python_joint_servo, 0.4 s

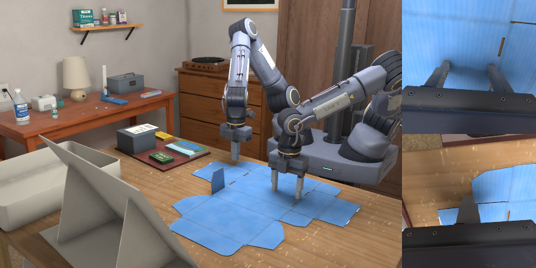R joints 3 27 11 111 -33 50 29, 421 -194 29, 1 0 -100, 0 100 0, 0. L joints -2 51 25 85 -43 64 46, 516 63 15, 0 0 -100, 0 100 0, 70. Torso joints 464. Base. Camera 1479 532 570, -72 -61 -33, -64 77 -1
right.servo_j([0.053, 0.464, 0.185, 1.938, -0.575, 0.870, 0.513])
right.gripper.move(0.000)
left.servo_j([-0.043, 0.883, 0.441, 1.479, -0.758, 1.109, 0.803])
left.gripper.move(0.070)
torso.move(0.464)
base.move(0.000, 0.000, 0.000)

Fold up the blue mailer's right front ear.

right.servo_j([0.069, 0.484, 0.165, 1.962, -0.598, 0.824, 0.514])
left.servo_j([-0.038, 0.898, 0.434, 1.484, -0.764, 1.092, 0.806])
